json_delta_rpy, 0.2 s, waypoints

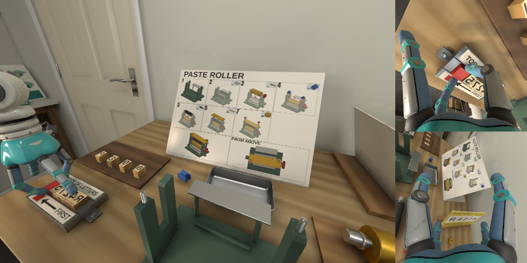R 419 -254 310, 48 74 -47, 83 -56 -5, 126, tips 0 -73 123, 72 0 123, 0 72 123, -72 0 123. L 284 439 34, -2 -12 -99, 100 -9 -1, 24, tips 0 19 124, 93 0 111, 0 -19 124, -96 0 109. Camera 162 32 294, 84 31 -44, 35 -94 0

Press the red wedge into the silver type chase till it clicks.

{"right": {"position": {"x": -0.7, "y": -0.3, "z": 0.2}, "rotation": {"roll": 0.0, "pitch": 0.0, "yaw": 0.2}}, "left": {"position": {"x": 0.5, "y": 0.0, "z": 0.8}, "grip": 0.08, "thumb": {"thumb_x": 0.0, "thumb_y": -6.0, "thumb_z": -2.0}, "index": {"index_x": -1.0, "index_y": 0.0, "index_z": 1.0}, "middle": {"middle_x": 0.0, "middle_y": 5.3, "middle_z": -2.7}, "ring": {"ring_x": 4.0, "ring_y": 0.0, "ring_z": 4.0}}}
